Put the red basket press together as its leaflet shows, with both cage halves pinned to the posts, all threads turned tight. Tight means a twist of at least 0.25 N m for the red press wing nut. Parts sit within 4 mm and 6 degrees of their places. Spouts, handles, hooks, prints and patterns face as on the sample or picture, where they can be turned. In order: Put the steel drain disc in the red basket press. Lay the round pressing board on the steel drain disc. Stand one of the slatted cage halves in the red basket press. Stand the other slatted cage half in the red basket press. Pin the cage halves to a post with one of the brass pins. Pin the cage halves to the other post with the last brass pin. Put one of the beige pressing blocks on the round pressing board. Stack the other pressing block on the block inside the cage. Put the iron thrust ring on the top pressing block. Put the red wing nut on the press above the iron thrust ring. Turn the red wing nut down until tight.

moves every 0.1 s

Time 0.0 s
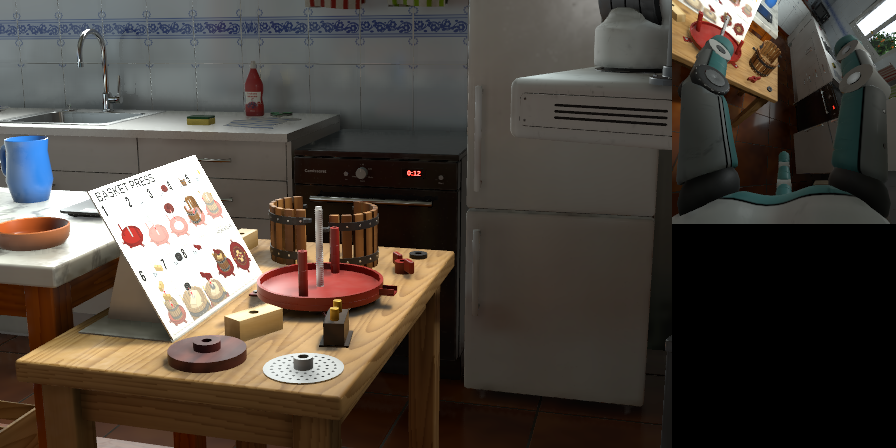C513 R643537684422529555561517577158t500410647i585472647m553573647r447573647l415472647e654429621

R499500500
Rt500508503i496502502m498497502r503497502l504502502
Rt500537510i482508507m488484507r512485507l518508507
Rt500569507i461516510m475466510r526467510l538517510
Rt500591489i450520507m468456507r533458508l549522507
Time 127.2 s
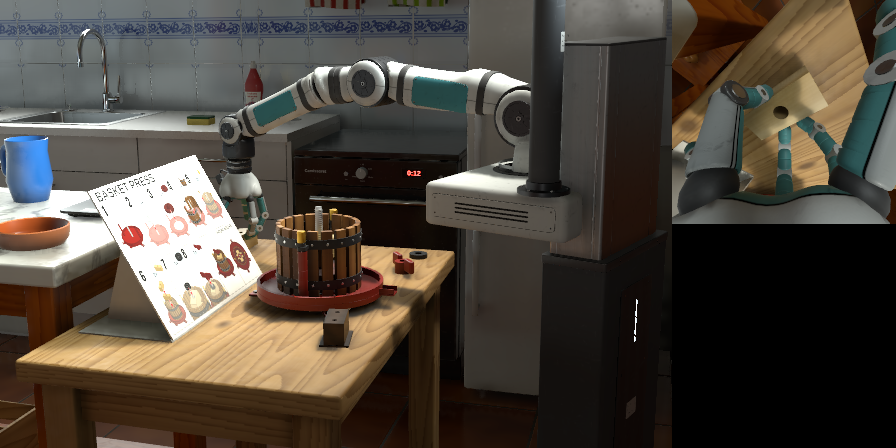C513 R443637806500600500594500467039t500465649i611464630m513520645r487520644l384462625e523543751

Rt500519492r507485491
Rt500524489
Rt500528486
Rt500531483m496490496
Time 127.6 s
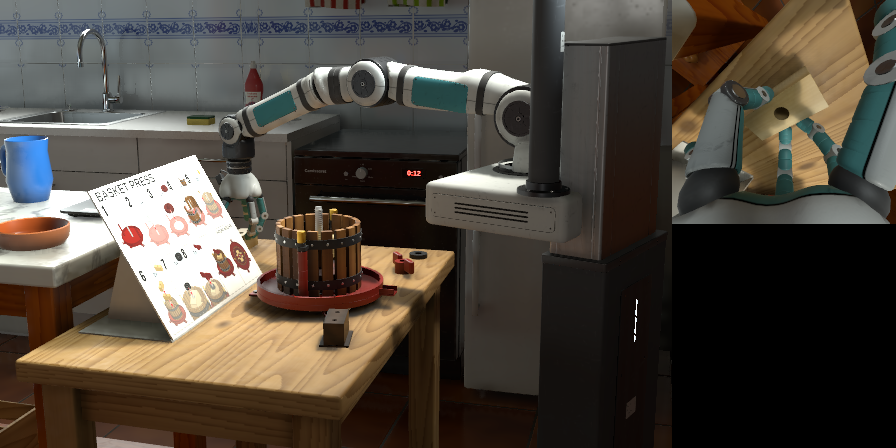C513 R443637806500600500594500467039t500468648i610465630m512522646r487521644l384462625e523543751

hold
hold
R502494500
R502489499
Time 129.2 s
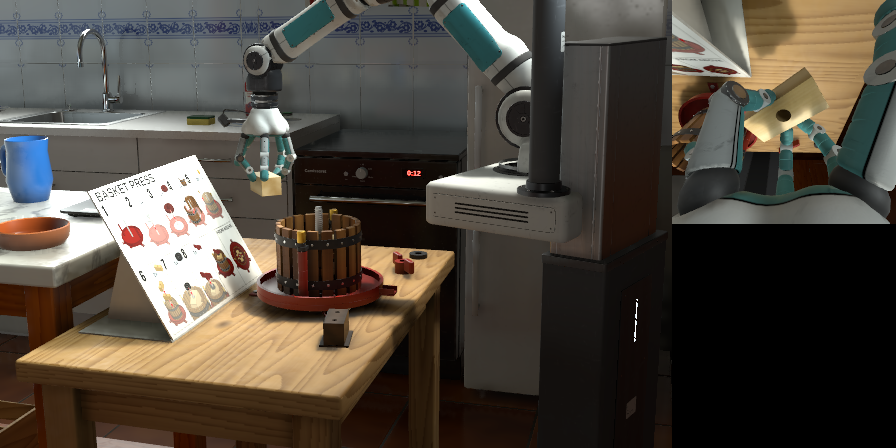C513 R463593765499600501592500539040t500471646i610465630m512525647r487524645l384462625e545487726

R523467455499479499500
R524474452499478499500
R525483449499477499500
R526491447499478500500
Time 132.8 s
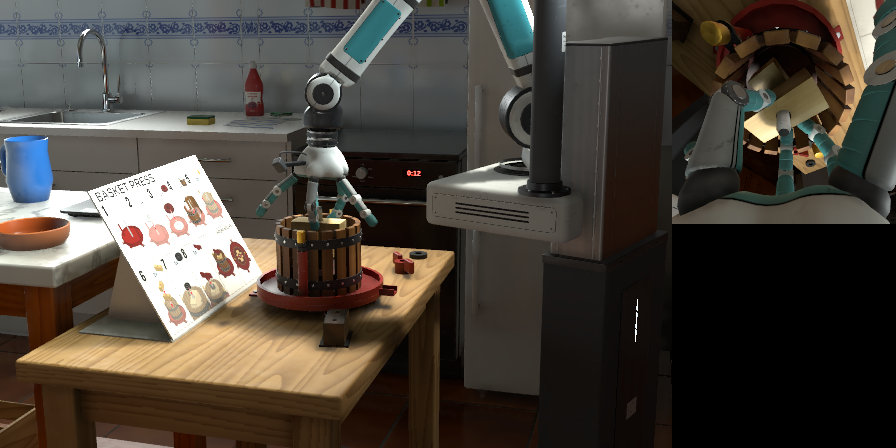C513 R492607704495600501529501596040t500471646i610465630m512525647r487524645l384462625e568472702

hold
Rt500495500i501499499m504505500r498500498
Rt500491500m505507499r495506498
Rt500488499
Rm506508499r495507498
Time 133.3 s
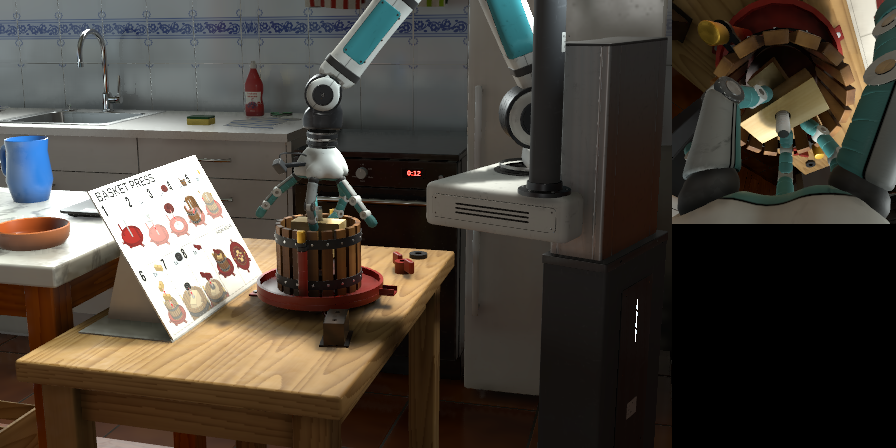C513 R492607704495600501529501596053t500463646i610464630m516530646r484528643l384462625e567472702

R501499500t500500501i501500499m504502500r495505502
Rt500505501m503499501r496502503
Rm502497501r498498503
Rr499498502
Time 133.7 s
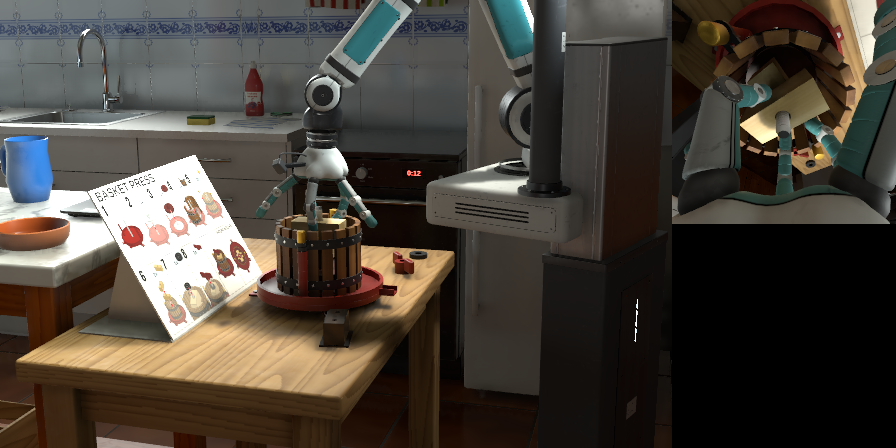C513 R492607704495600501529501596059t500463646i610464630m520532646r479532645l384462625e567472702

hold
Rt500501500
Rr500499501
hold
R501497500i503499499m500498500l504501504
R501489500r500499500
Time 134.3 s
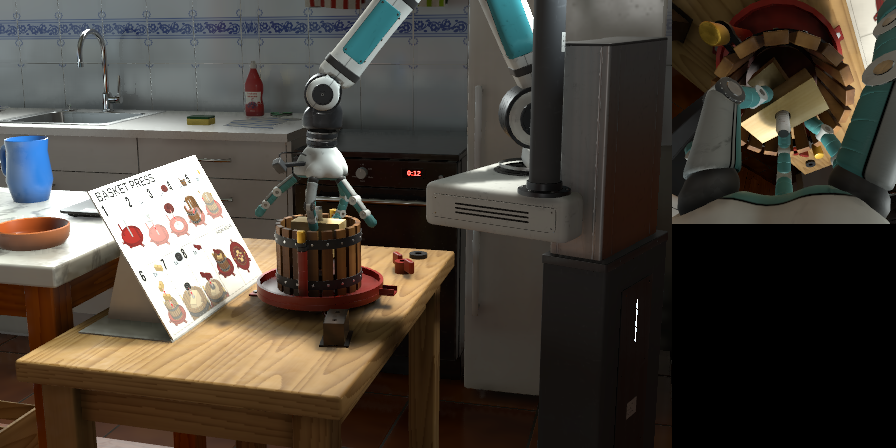C513 R492606704495600501529501596056t500465646i613463629m521529647r479530647l385463627e567472702

R501479500t500504499i500500501m498496499r502496499l504501504
R502465500500501502500t500499500i499500501m499499500r501499500l501501501
R503456504500504504500
R510464522502508508500t500498501
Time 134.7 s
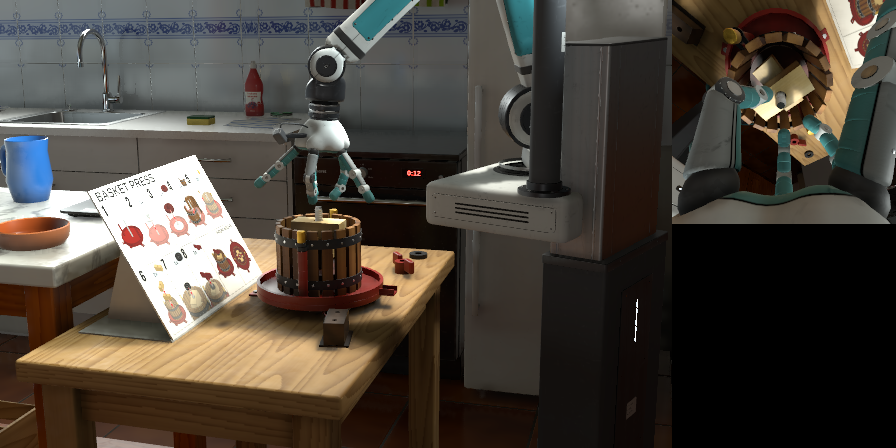C513 R492592705490600502532502595053t500465646i613463629m520528647r480528647l387464629e578469701

R517479542504512511500
R521492553505514513500
R522498557505514513500
R523500558505513513500
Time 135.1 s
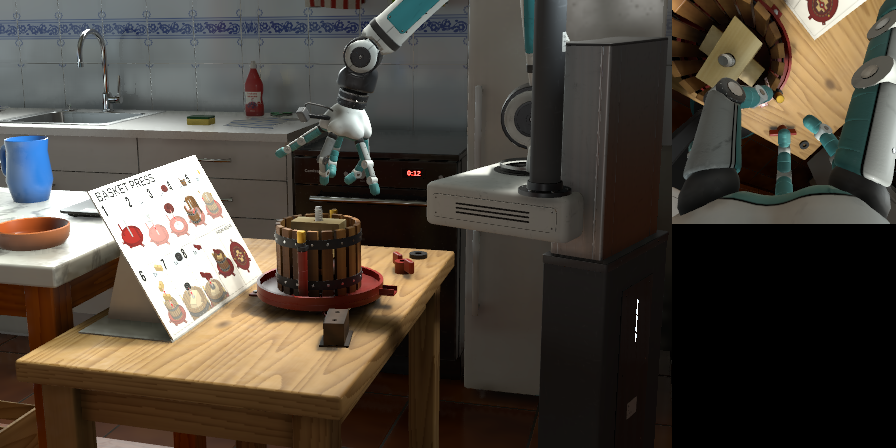C513 R499588725475596510548503588053t500465647i613463629m520528647r480528647l387464629e595468701

R523500559505513512500
R523500559504513510500
R523501559503514507500
R524505558502514503500
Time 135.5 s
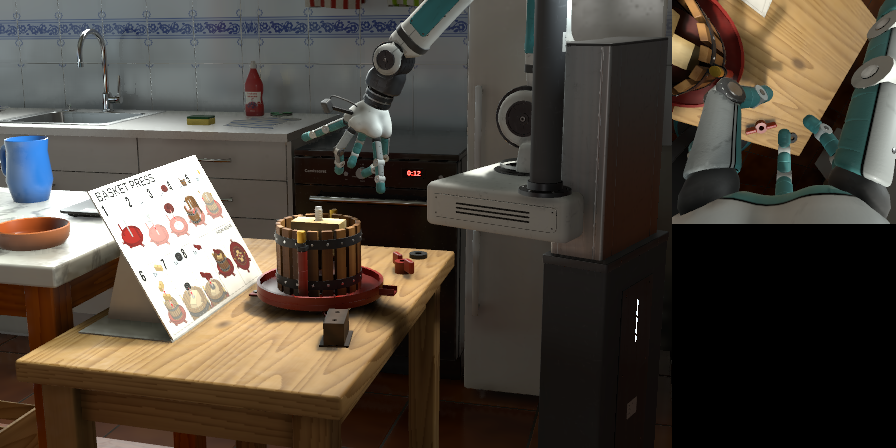C513 R509588753464591521565508575053t500465647i613463629m520528647r480528647l387464629e600468698

R526511554500515499500
R531524544495515495500
R535537533492514493500
R536545525490513492500
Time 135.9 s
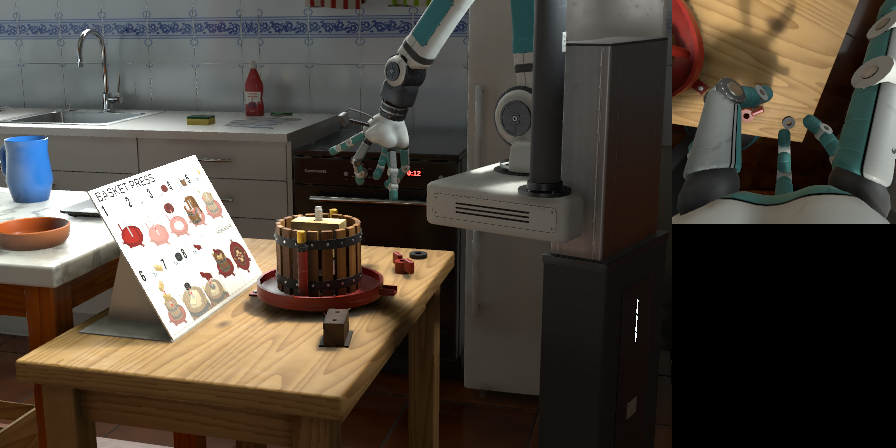C513 R523600769475595519580509560053t500465647i613463629m520528647r480529647l387464629e591468705

R536547522489513491500
R537547520489513491500
R537546519490513490500
R534542518491512490500
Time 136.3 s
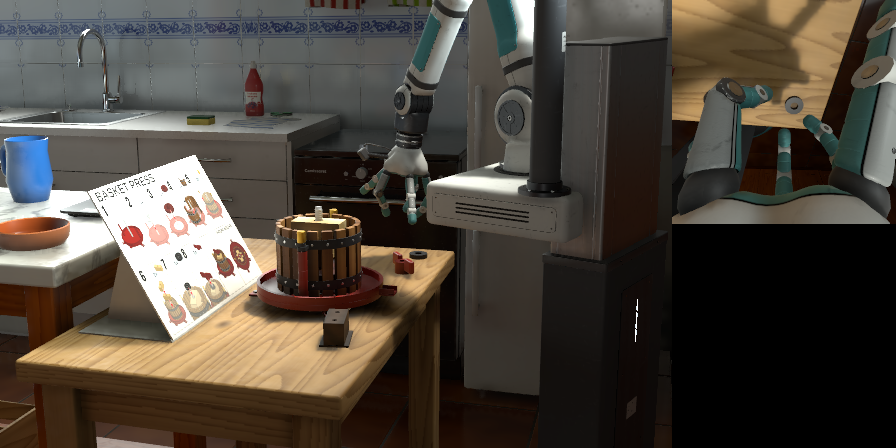C513 R538620778491599507590505543053t500465647i613463629m520528647r480529647l387464629e578472724

R529537516493511491500
R523528512495509494500
R516519507497506496500
R509509503
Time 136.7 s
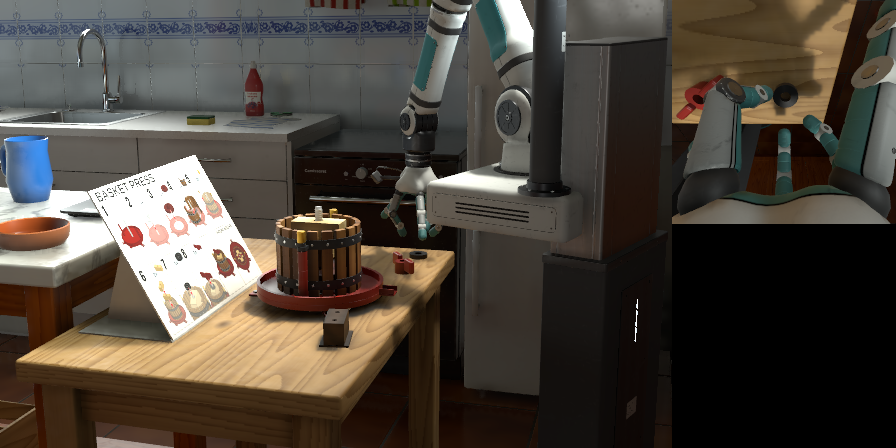C513 R546631782499600500595501532053t500465647i613463629m520528647r480529647l387464629e573479739

R503502501500501499500
hold
hold
hold
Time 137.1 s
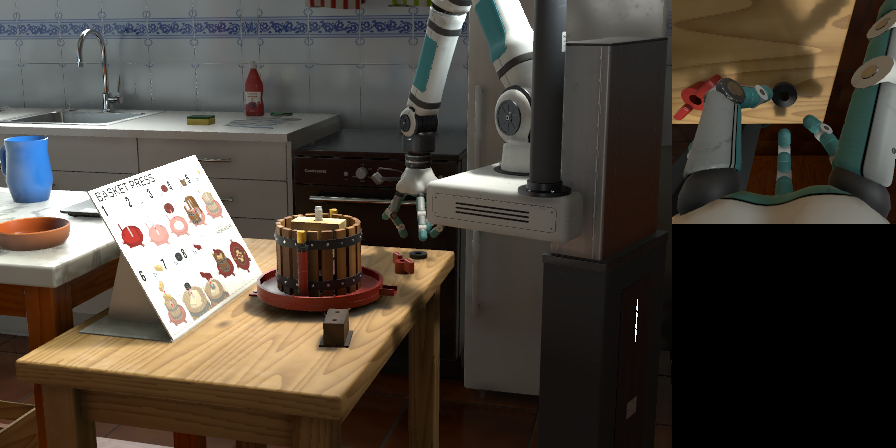C513 R547631782500600500595500531053t500465647i613463629m520528647r480529647l387464629e572480740

R501508499
R501516499
R501523500
R501524501500499500500
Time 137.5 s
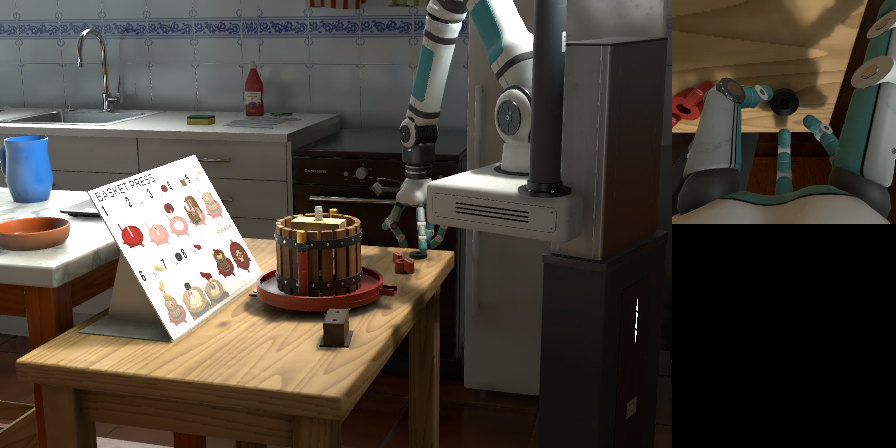C513 R547637782500600500595500531053t500465647i613463629m520528647r480529647l387464629e570483744

R501520500
R501513499500500500500
hold
R501501500
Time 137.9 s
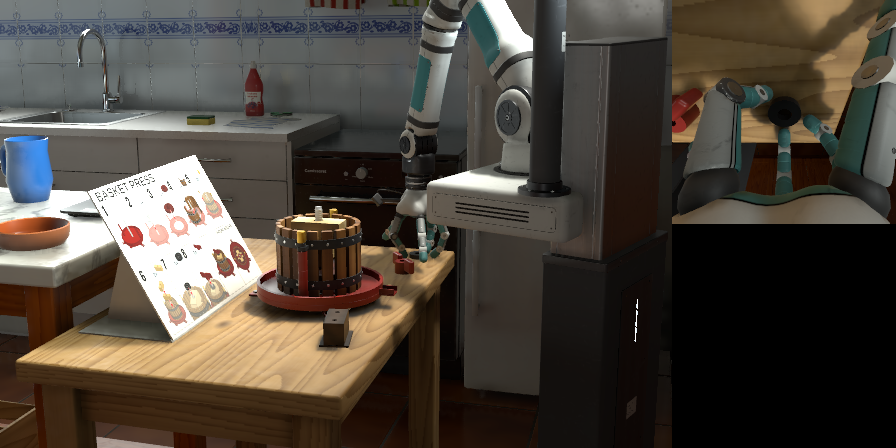C513 R547644782500600500595500532053t500465647i613463629m520528647r480529647l387464629e567487749

hold
hold
Rm501501500
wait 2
Rt500504500m498497500r502497500
Rt500505500r503496500
Rt500505500m497496500
Rt500505500m497496500r503496500
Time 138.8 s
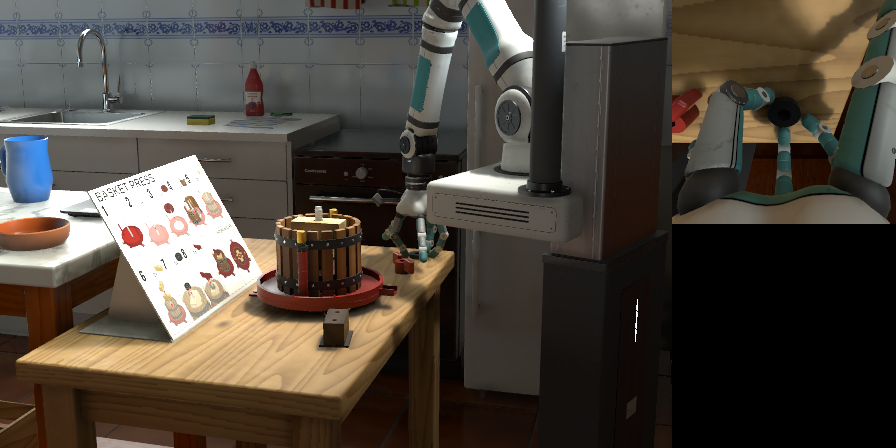C513 R547644782500600500595500532047t500469647i613463629m518526646r482526647l387464629e567487749

Rt500505500m497496500r503496500
Rt500505500m497496500r503496500
Rt500505500m497496500r503496500
Rt500501500m501500500r503496500
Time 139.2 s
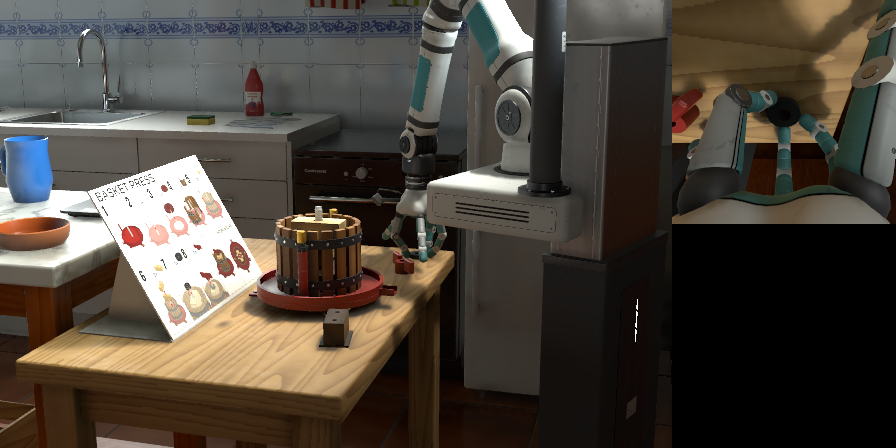C513 R547644782500600500595500532038t500473647i613463629m516523647r484522647l387464629e567487749

Rt500504498m498497499r501498499l501500501
Rt500509496i498501502m496493497r504494497l504501504
Rt500514493i494502505m493490494r506491494l506501505
Rt500514493i493503506m493490494l506502505
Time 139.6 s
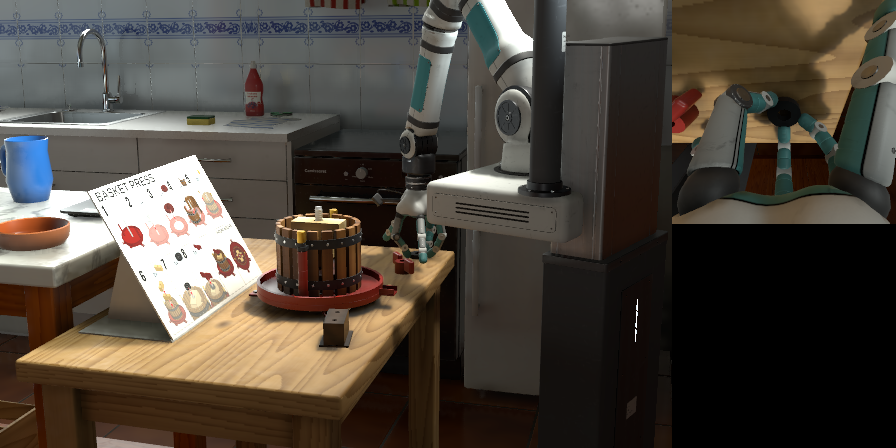C513 R547644782500600500595500532036t500474646i609464633m515522646r485520646l391465633e567487749

Ri494502505m493490495r507491495l506502505
Ri494502505l506502505
Rt500509496i494502505m495492497r504494497l506502505
Ri494502504l506502504
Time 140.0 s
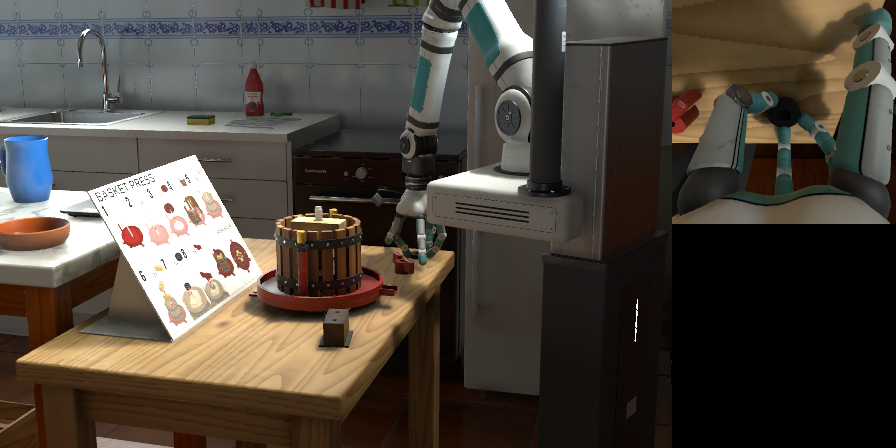C513 R547644782500600500595500532036t500475646i603467637m515522646r485521646l397467638e567487749

Rt500510496i495501503r505493497l505501503
Rt500511495m494491496l503501502
Rt500513494i495501503m493490495r506492496l505501503
Ri495502503r507491495
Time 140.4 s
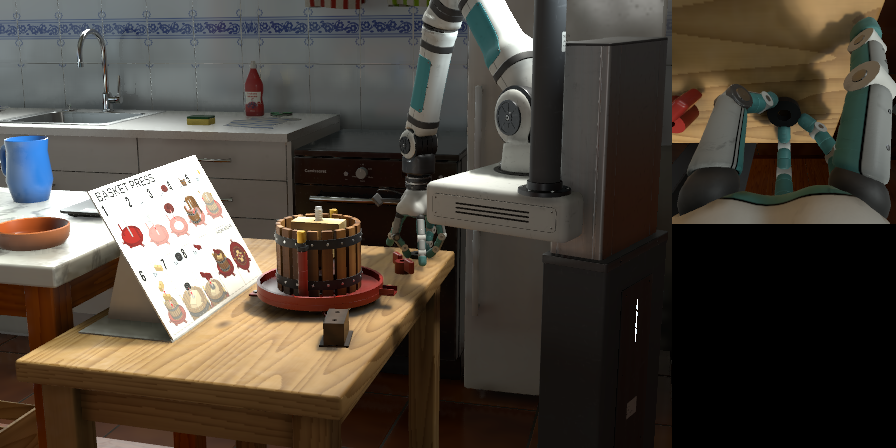C513 R547644782500600500595500532036t500475646i597468641m515522646r485521646l403468642e567487749

Rl503501502
Rm493489495l502501501
R501497499t500509496i497501501m495492496r504494497
R501493499
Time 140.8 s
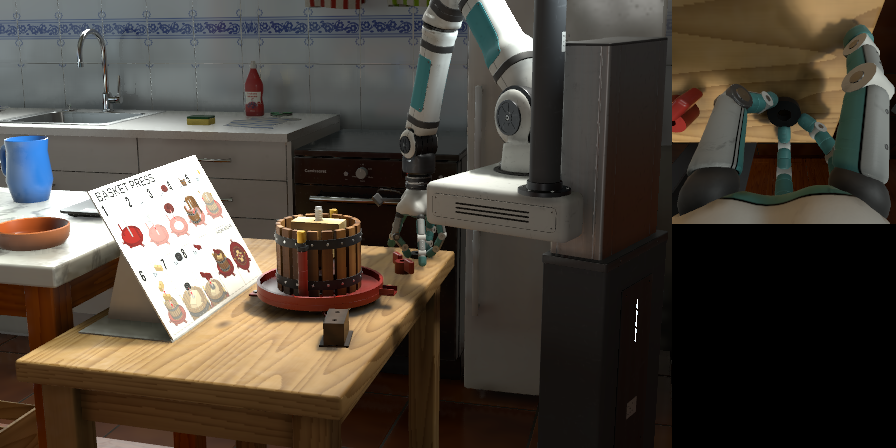C513 R547643782500600500595500532036t500474646i592470644m515522646r485521646l406469643e567487749

R498486496500499500500i497501501l501501501
R494479490500496500500t500510496i497501501r505494497l502501501
R487472481500493500500
R480468470500489500500t500511495m495491496l500500499
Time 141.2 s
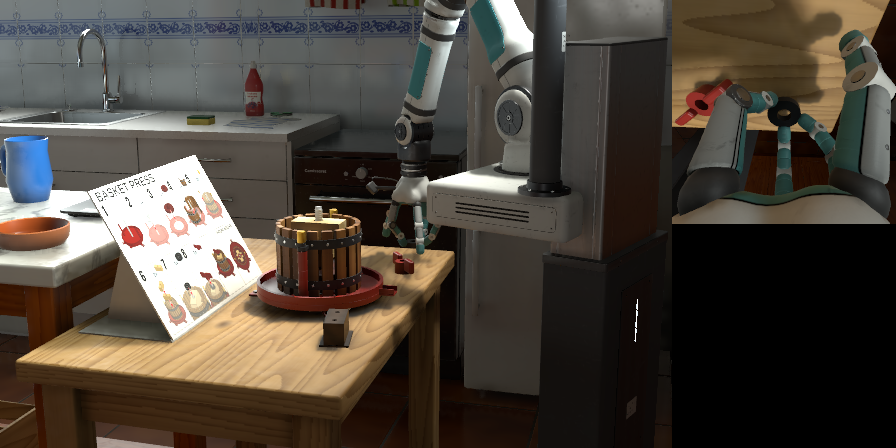C513 R543634777500600500592500539036t500474647i589471645m515522646r485521646l408470644e569481741

R474466463500486500500t500513494m494490495r506492496l501500500
R472465459500485500500t500514494m493489495l502500500
R472464458499485500500l503501501
R472464458499485500500
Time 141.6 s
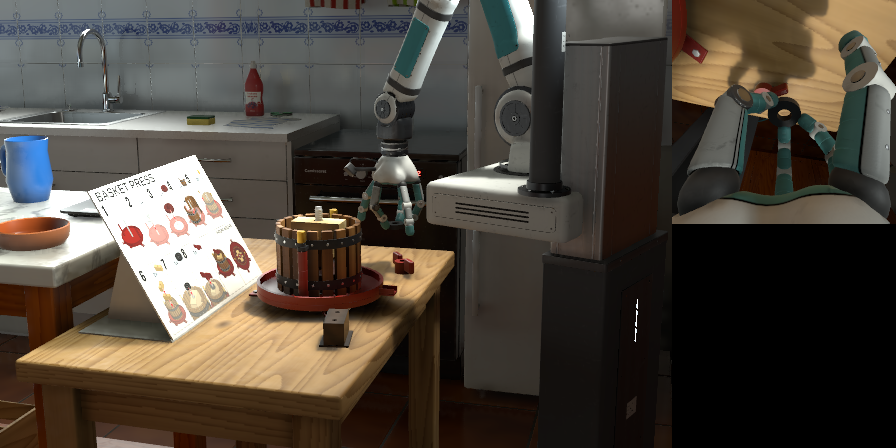C513 R531619759501600501582499558036t500475647i589471645m515522647r485521646l410471645e573473722

R471464459499485501500t500513494r507491495
R471465458499485501500
R470468456499484500500
R469472455499484500500
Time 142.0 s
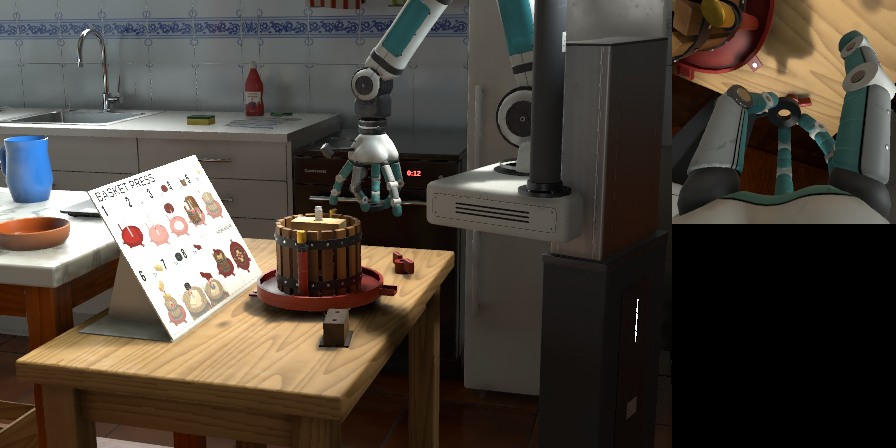C513 R518605741501600501566499575036t500475647i589471645m515522647r486521646l411471645e580469709

R467476454499485500500
R467479453499485500500
R466480452499485501500
R466481452499485501500
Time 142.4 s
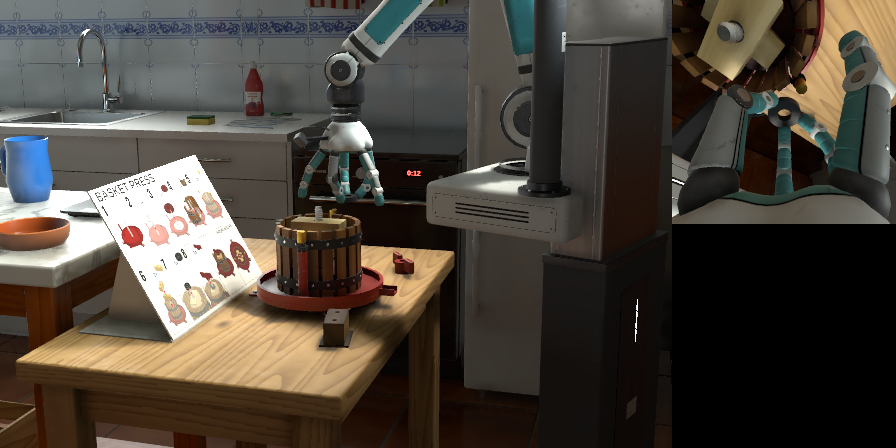C513 R506597723500600501551499586036t500475647i589471645m515522647r486521646l411471645e582469704

R468482454499485500500
R471483459499486500500
R477490468499489501500
R486502480499494501500
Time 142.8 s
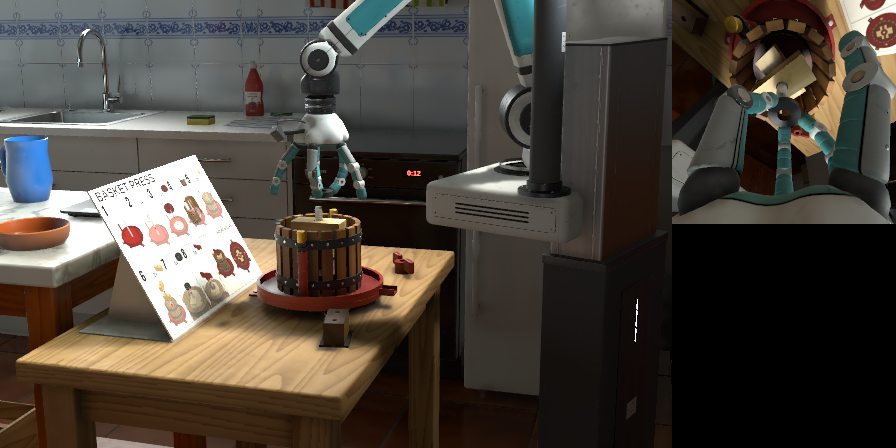C513 R493591704500600501532499595036t500475647i589471645m515522647r486521646l411471645e577469702

R493507490499497500500
hold
hold
hold
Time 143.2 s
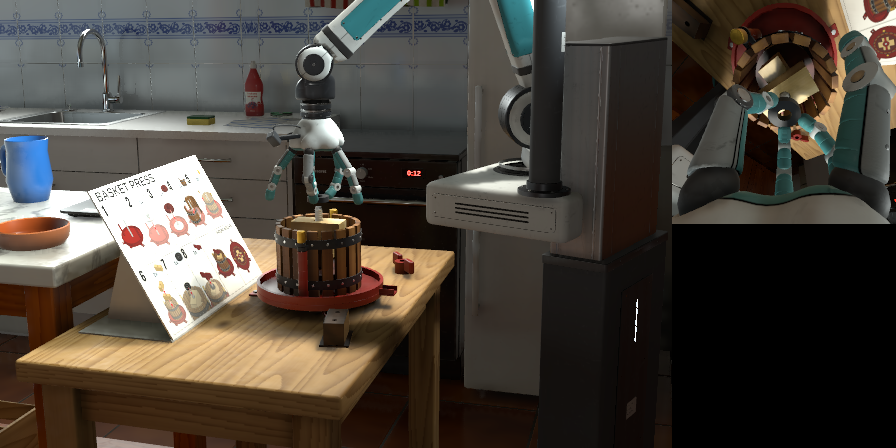C513 R492593703500600500530500595036t500475647i589471645m515522647r486521646l411471645e574470701

hold
hold
R501503501501500502500
R502507501
R502508501501500502500m493488494
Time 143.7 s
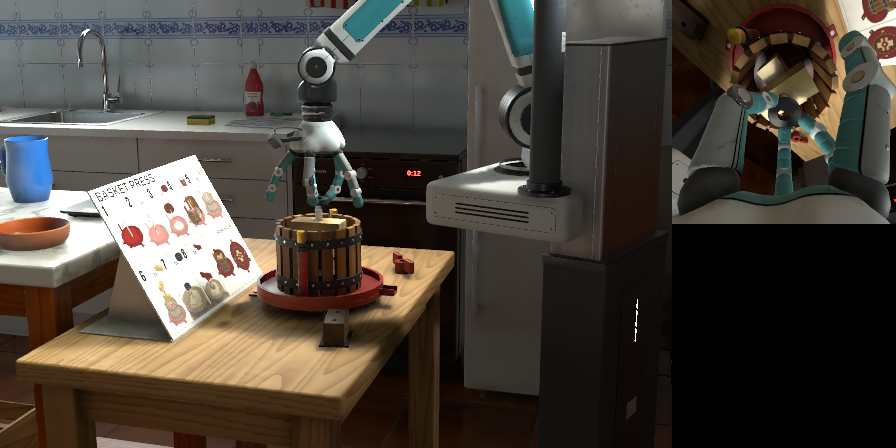C513 R492594703499600501530499595036t500475647i589471645m515522647r486521646l411471645e574470701

R501508501
R501511500
R502513500
R501513500
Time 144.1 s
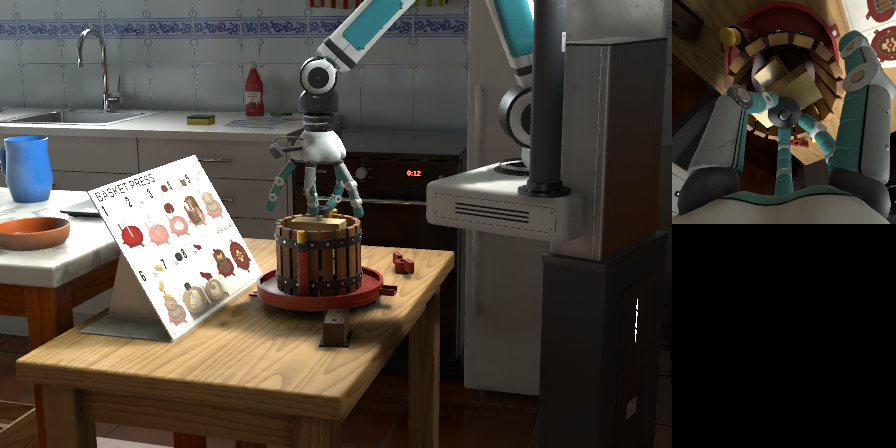C513 R492599703498600502530499595036t500475647i589471645m516522647r486521646l411471645e571471701

R501510501
R501506501
hold
hold
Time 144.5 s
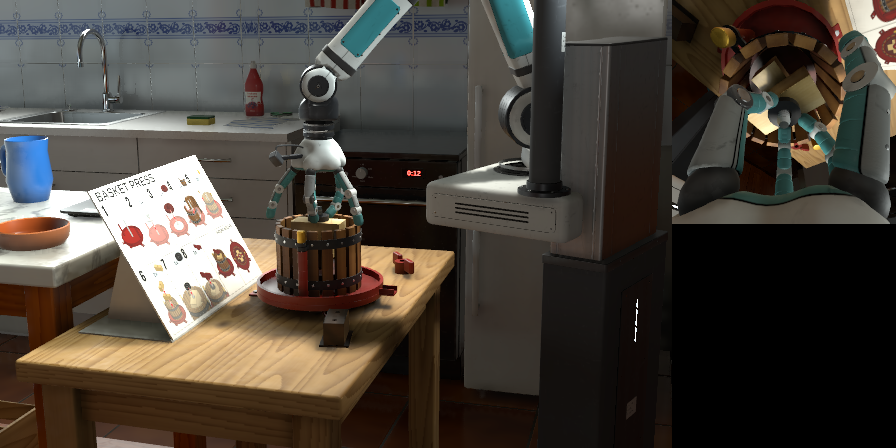C513 R492603703498600502530499595035t500475647i589471645m516522647r486521646l411471645e569472701

Rt500510496m495491496r504493497
Rt500503499m498497499r502498499
Rt500499500m500501500r500501500
Rr500501500
Rt500499500m500501500r499501500
Rm501501500
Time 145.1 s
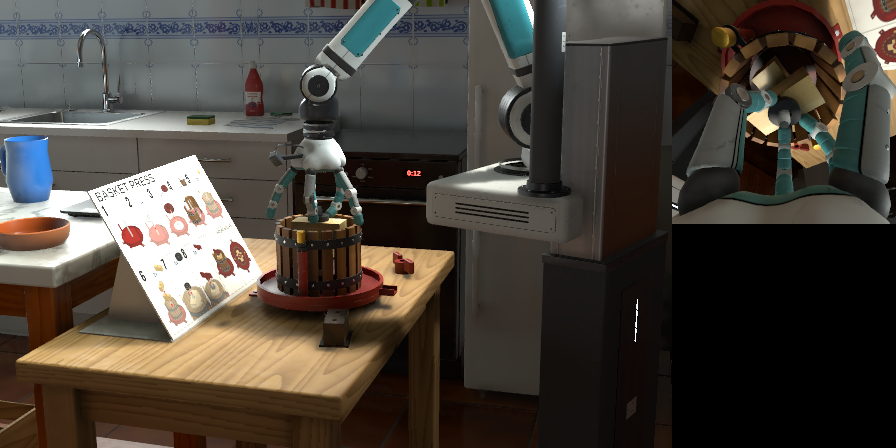C513 R492603703498600502530499595039t500473647i589471645m516523647r485522646l411471645e569472701

Rt500497500i502499499m502502500r498503500l498499499
Rt500493499i509497495m504505499r495506500l491497495
Ri513496492r494507500l487496493
Rt500496500i513496492m502503500r494506501l487496492
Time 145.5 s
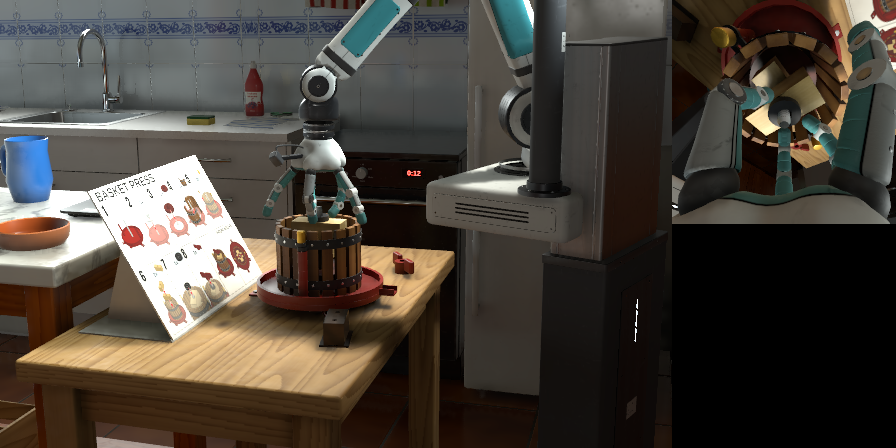C513 R492603703498600502530499595049t500467646i596469641m519527646r482526646l404469641e569472701

Rt500499500i515495490m501500500l486495490
Rm500499500r500500501
Ri508497494r501498500l492497494
Rr502498500l495499496
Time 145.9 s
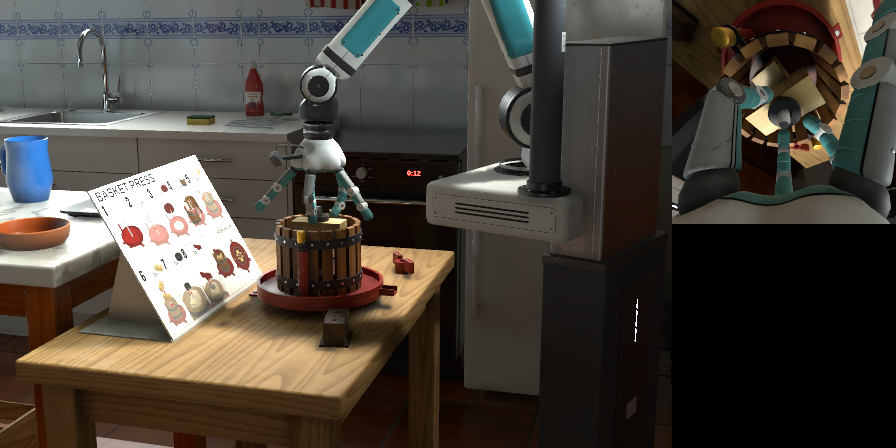C513 R492603703498600502530499595052t500466646i611464631m520527646r479528647l389464631e569472701

Ri502500498
Ri501500499l499500499
hold
Ri503499497l498499498
hold
R501498500
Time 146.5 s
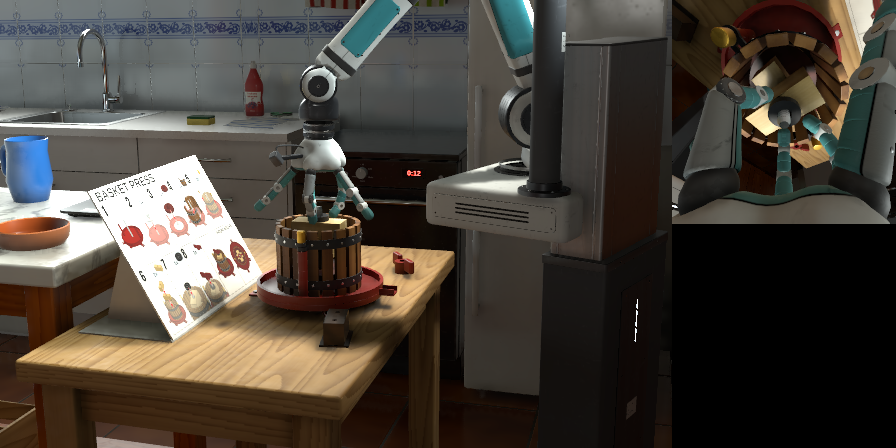C513 R492603703498600502530499595052t500466646i612464630m520527646r480527647l388464630e569472701

R502489500
R503479502500498500500
R509469509500491500500
R517466517500483499500
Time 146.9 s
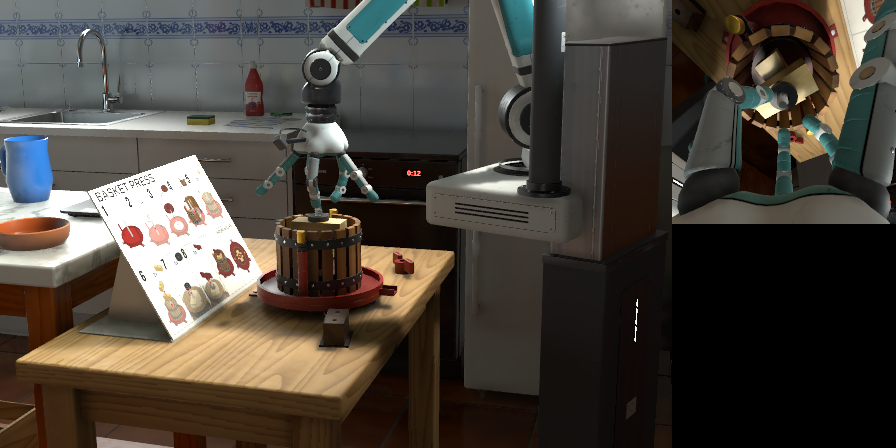C513 R494593705498600501521499598052t500466646i612464630m520527646r480527647l387463629e575470701

R525476525501475499500
R529490530501469499500
R531499532500466499500
R530502532500466499500
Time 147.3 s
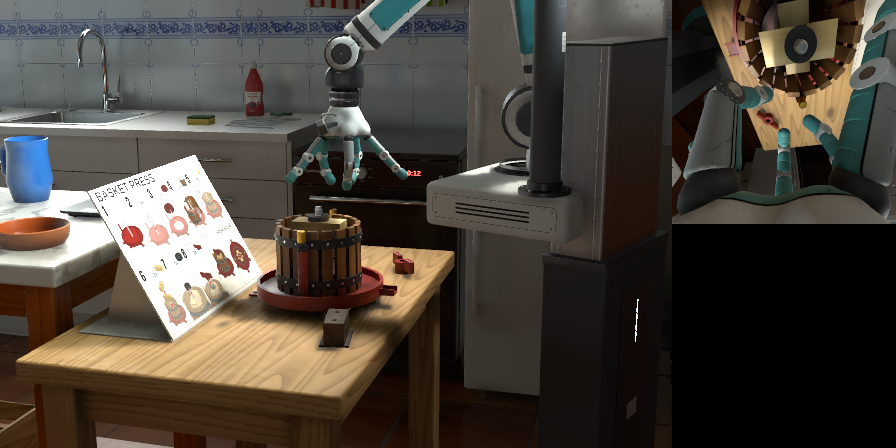C513 R506589718498600501476499597052t500466646i612464630m520527646r480527647l387463629e588468702

R529506531501467499500
R527510529501466499500
R525517527501466499500
R524523525501466499500
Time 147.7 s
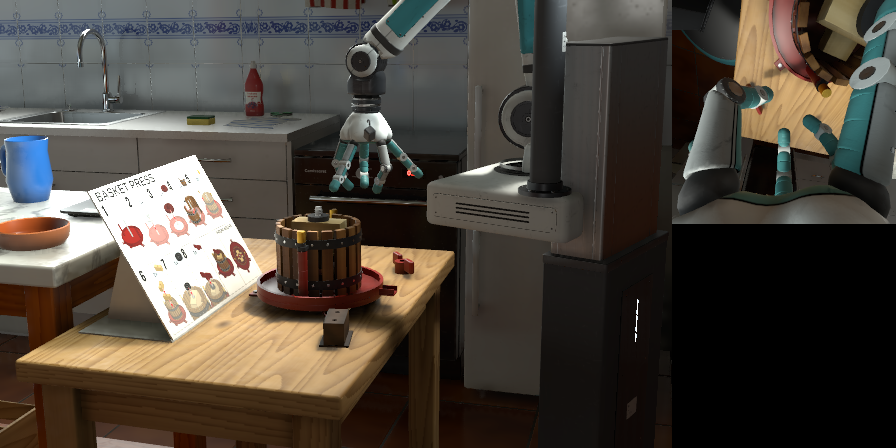C513 R517595730499600501433499574052t500466646i612464630m520527646r480527647l387463629e592468702

R522528523501466499500
R521531522501466499500
R520533521500467499500
R520533521500467499500
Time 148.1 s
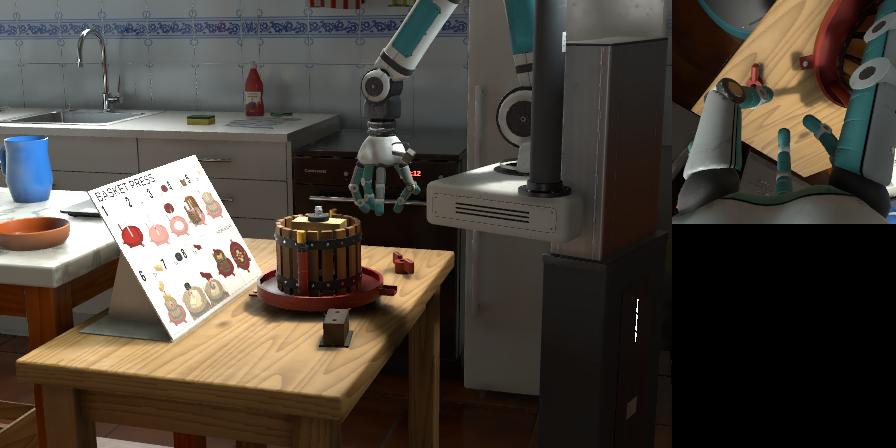C513 R525609739500600500406500533052t500466646i612464630m520527646r480527647l387463629e585468706

R520533522501466500500
R521532521501466500500
R519530520500469500500
R517526517500472500500
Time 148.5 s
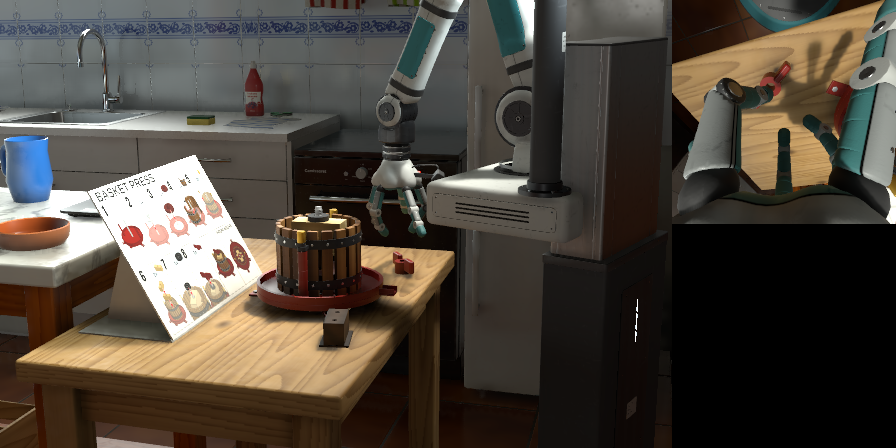C513 R533622748500600499401499487052t500466646i612464630m520527646r480527647l387463629e575471716

R513520513501478500500
R510513509501485500500
R505506505
R502501501
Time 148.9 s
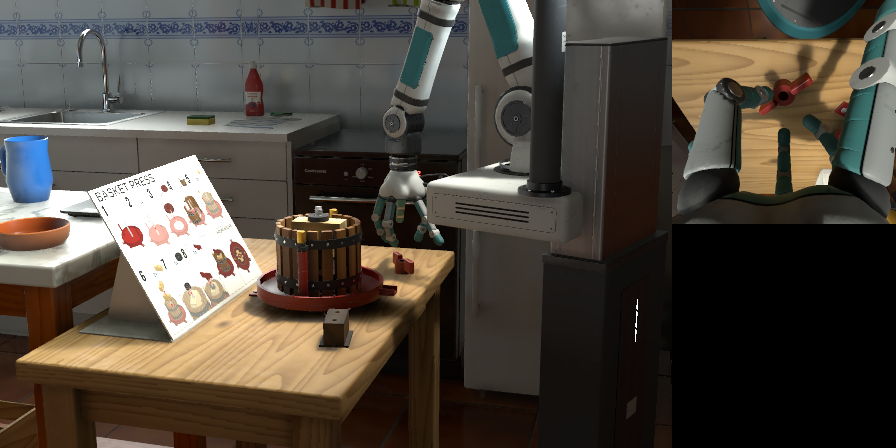C513 R536627751500600500405500469052t500466646i612464630m520527646r480527647l387463629e571474722

hold
hold
R501500500500499500500
hold
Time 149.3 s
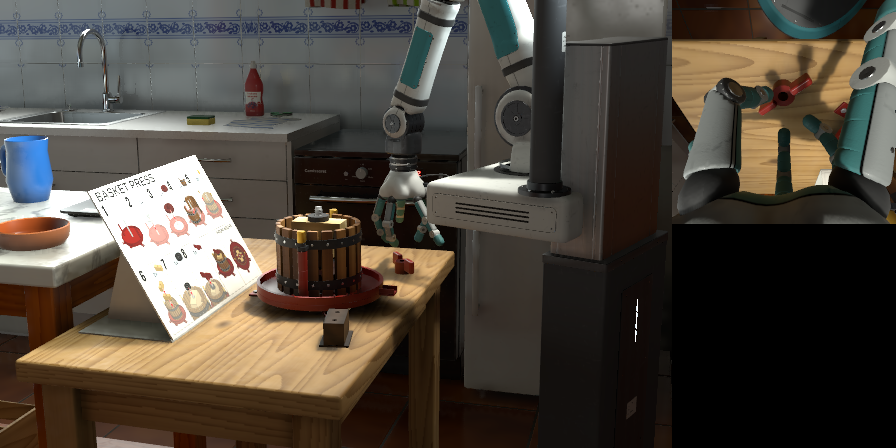C513 R536628751500600500405500468052t500466646i612464630m520527646r480527647l387463629e571474722

R501499501500500500500
hold
R501500500
R501505500
R501512500
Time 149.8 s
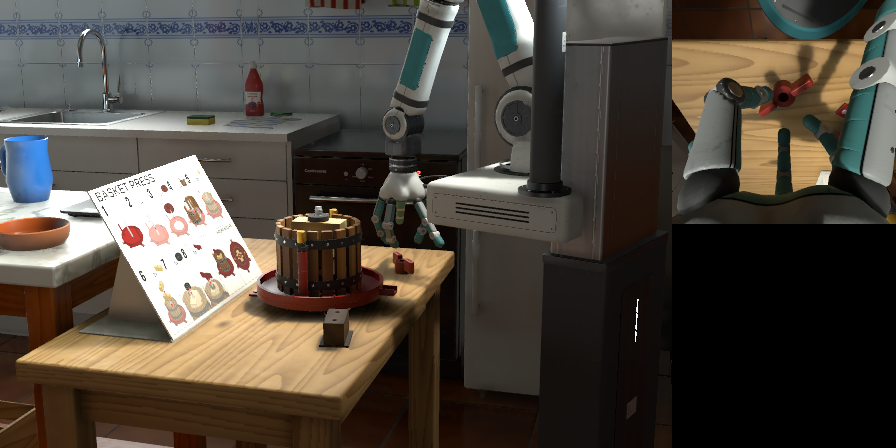C513 R536629751500600500405500468052t500466646i612464630m520527646r480527647l387463629e570474722

R501518501500501500500
R502522501
R501521501
R501517500
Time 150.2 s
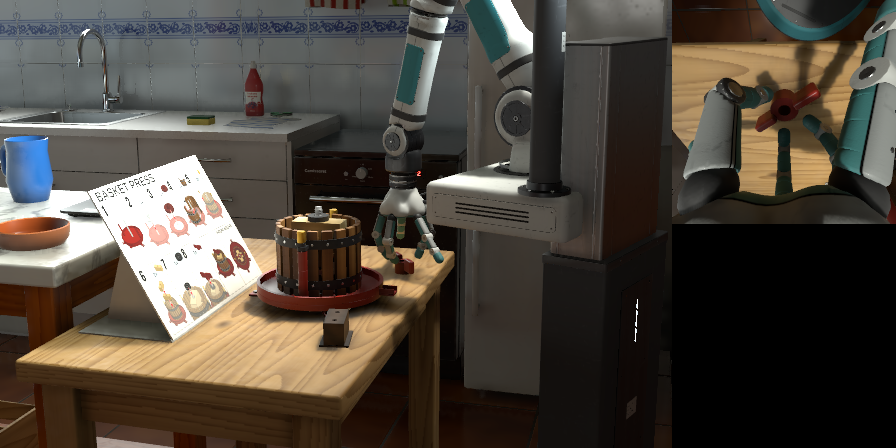C513 R536638752500600500405500469052t500466646i612464630m520527646r480527647l387463629e563479729

R501512500
R501508500
R501504500
hold
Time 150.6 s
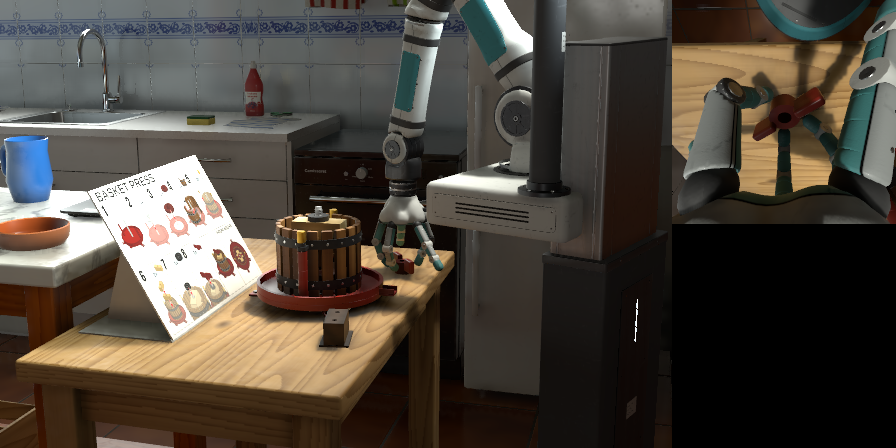C513 R536641752500600500405500469052t500466646i612464630m520527646r480527647l387463629e559481732

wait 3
Rt500503500i501500499m498498500r502497500
Rt500505500m497496500r503495500
Rr503495500
Rt500505500m497496500r503495499
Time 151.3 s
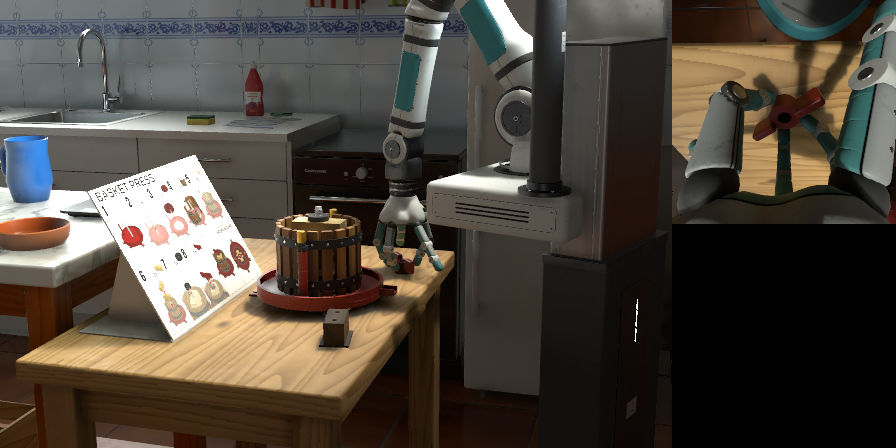C513 R536641752500600500405500469042t500471646i611464631m518524646r483523647l387463629e559481732

Rt500504500i502499498m497496500r504495499
Rt500504500m497496500r503496500
Rt500504500m497496500r503496500
Rt500500501m497496500r500501500
Rt500505498m497496498r503496498l501500500
